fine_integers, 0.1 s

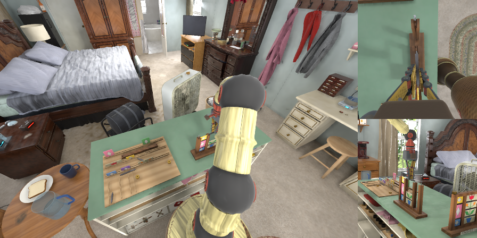R 377 -463 235, -2 -8 -100, -97 26 -1, 8. Base. Camera 40 134 954, 56 -45 -69, -63 -78 0
37680,-46272,23508,18778,-24405,837,814,0,0,0

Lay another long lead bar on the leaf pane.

37678,-46400,23105,18996,-24705,377,1,21,3,0
